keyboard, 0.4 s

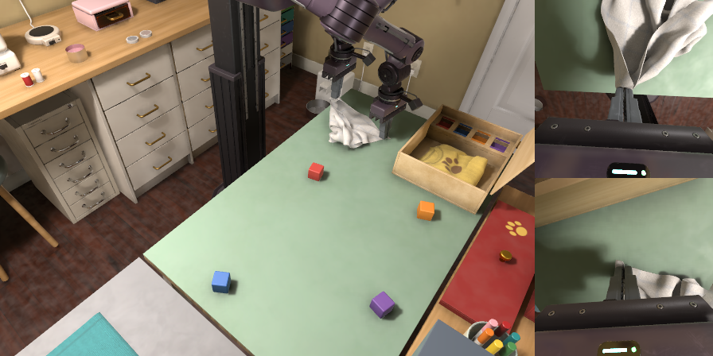R 350 745 908, 7 100 -6, -77 1 -64, 2. L 208 675 1022, -1 100 0, -67 -1 -74, 2. Base. Camera 759, -1 72 70, 100 1 0

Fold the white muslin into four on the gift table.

R> d1 r11 s2 q1 x2 L> r2 s1 x2
